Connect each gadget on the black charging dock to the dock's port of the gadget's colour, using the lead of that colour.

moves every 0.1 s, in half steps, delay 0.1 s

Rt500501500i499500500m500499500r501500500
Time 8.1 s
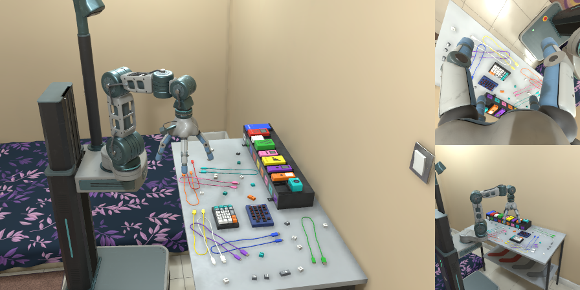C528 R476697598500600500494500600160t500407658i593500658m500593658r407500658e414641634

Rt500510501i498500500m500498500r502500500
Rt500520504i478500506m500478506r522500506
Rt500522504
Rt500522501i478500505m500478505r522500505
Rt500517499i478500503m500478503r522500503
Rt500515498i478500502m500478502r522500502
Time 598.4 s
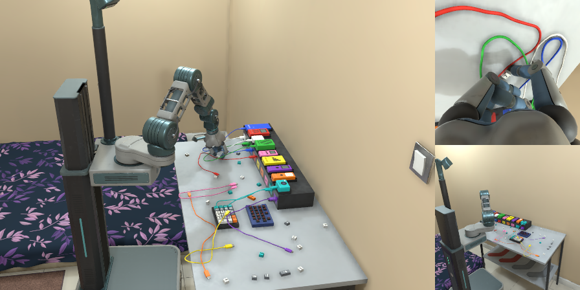C528 R507778749519595525558469576000t500521628i519500658m500481595r481500658e473658695

hold
Ri497500500
Ri496500499r504500499
Ri495500499r505500498
Ri494500498r506500498
Ri494500497r506500497
Ri493500496r507500496
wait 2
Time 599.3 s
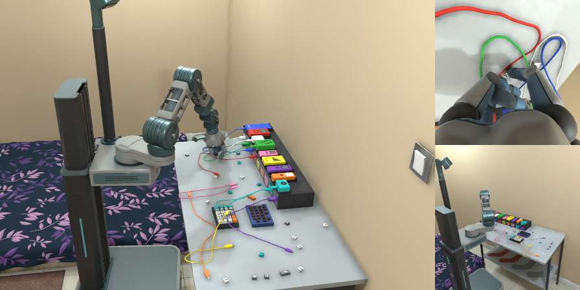C528 R507778749519595525558469576000t500521628i514500658m500481595r486500658e473658695

R500490500
R497480499500502500500
R489480496500510500500
R481488491500518500500
R470496487500526500500
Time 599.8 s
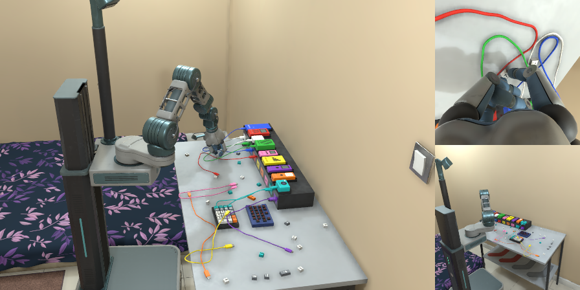C528 R506775748520595524561469573000t500521628i514500658m500481595r486500658e470655694

R464500483500532500500
R465500485500532500500
R468500488500530500500
R479506492498520501500
R489514496
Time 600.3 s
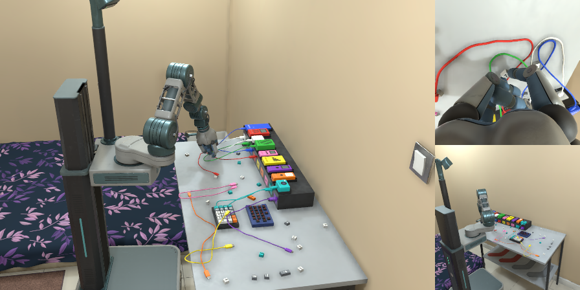C528 R497774744525595518578469554000t500521628i514500658m500481595r486500658e464654695

R497516499
R499514498
R500508500
hold
hold
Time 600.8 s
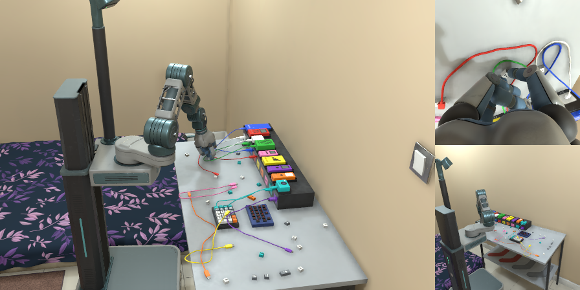C528 R496778744525595517579469553000t500521628i514500658m500481595r486500658e464655697

hold
Ri508500500r492500500
hold
Ri508500500r492500500
Ri506500500r494500500
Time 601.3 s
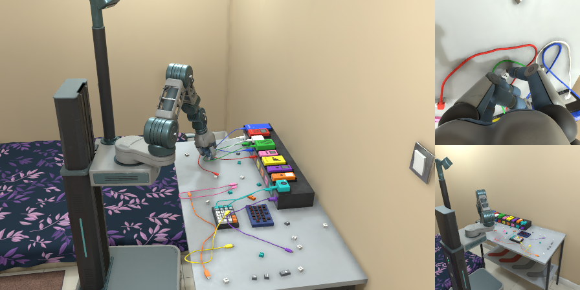C528 R496778744525595517579469553000t500521628i519500658m500481595r480500657e464655697

Ri502500500r498500500
hold
Rr501500500
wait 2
R499486498
R498470496
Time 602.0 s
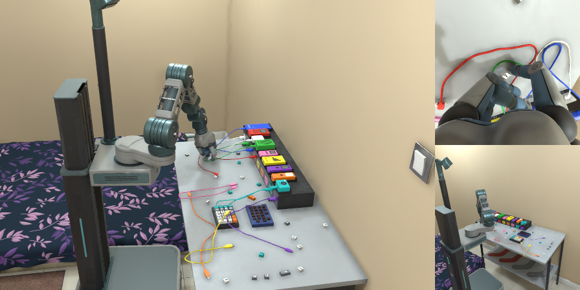C528 R496777744525595517579469553000t500521628i522500658m500481595r478500657e464655696

R497458497e486482469
R497456499e488478468
R497464499
R497476499500500500500
R497486499
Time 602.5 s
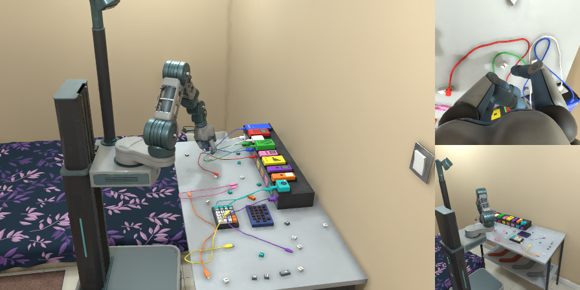C528 R496768744526595517579469553000t500521628i522500658m500481595r478500657e462650691

hold
hold
hold
hold
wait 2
R502498490501516497500
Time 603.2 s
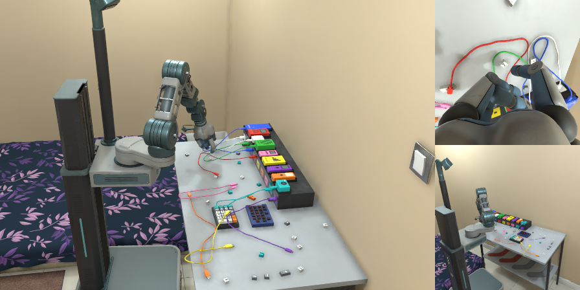C528 R496766743526595517579469553000t500521628i522500658m500481595r478500657e461649690

R504494479504532494500
R503492468505546491500
R502492462504554489500
R502492462501558488500
R503492463501558488500
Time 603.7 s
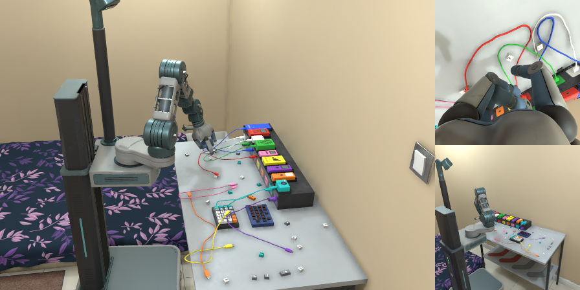C528 R497765736537593509590462521000t500521628i522500658m500481595r478500657e456648690

R505496463501560487500
R507498462499558487500
R507502457498552490500
R508506450497544493500
R511514442497538493500e499516503
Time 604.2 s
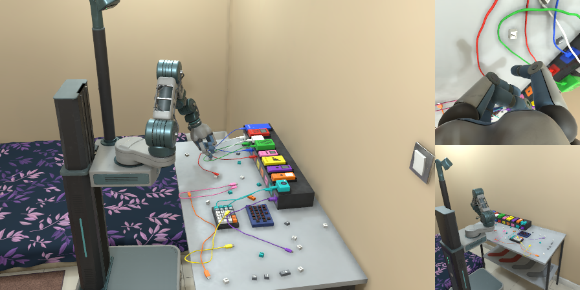C528 R498764725545588487585453475000t500521628i522500658m500481595r478500657e454651694

R513520441497534493500
R512522440498532495500
R513522441498532495500
R513520450497528497500
R509516461497520497500
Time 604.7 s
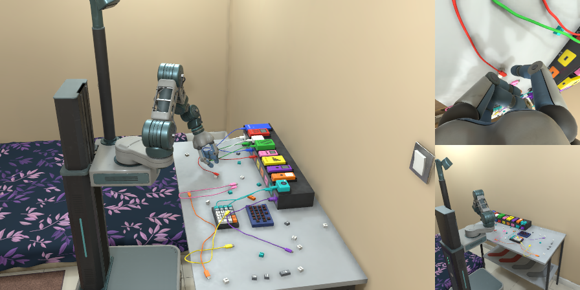C528 R502769708543585471570448452000t500521628i522500658m500481595r478500657e456655694

R506508480499512498500
R501502493
hold
hold
Ri498500500r502500500
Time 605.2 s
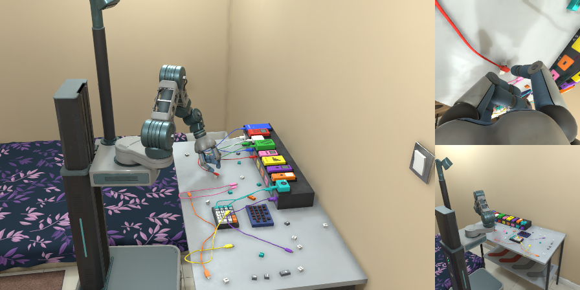C528 R503771705542585467566447447000t500521628i521500658m500481595r480500657e457656694

hold
Ri498500500
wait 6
R498512501500498500500
R496524502498496501500
R495526504
R497520503
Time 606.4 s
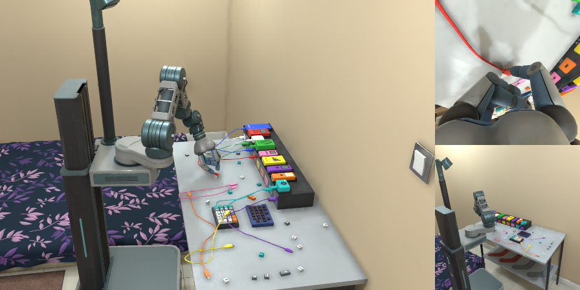C528 R502774705542585467567447449000t500521628i520500658m500481595r480500657e457658696

R500516500
R499514498
hold
hold
hold
